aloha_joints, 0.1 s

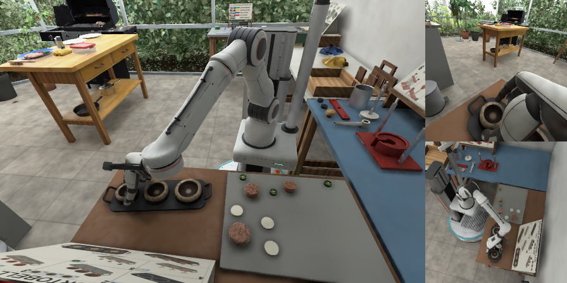R joints 23 27 93 -73 82 131, 558 -412 36, 27 -39 -88, -82 -58 0, 49, tips 21 18 177, 21 114 178, 9 63 98, -14 58 87, -31 56 78. Torso joints 340. Camera 890 -6 580, -75 -22 -63, -25 97 -3
[0.395, 0.467, 1.631, -1.281, 1.433, 2.288, 0.36, 0.021, 0.018, 0.177, 0.021, 0.114, 0.178, 0.009, 0.063, 0.098, -0.014, 0.058, 0.087, -0.031, 0.056, 0.078, 0.340]

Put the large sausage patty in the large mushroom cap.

[0.395, 0.458, 1.624, -1.281, 1.446, 2.270, 0.35, 0.021, 0.018, 0.177, 0.021, 0.114, 0.178, 0.009, 0.062, 0.105, -0.014, 0.058, 0.090, -0.030, 0.055, 0.084, 0.340]
